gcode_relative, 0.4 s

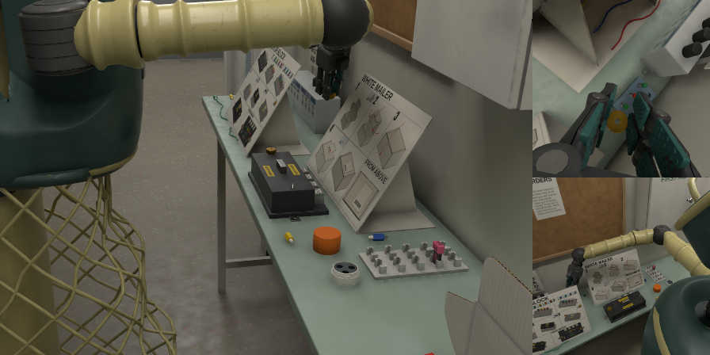R 690 342 1041, 0 40 -92, 84 50 21, 24. Camera 316 -1484 1532, 10 92 -38, 99 -10 2

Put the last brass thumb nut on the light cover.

G91 G1 X-20.2 Y-64.4 Z4.1 A-8.3 B-6.6 C20.6 S0.0
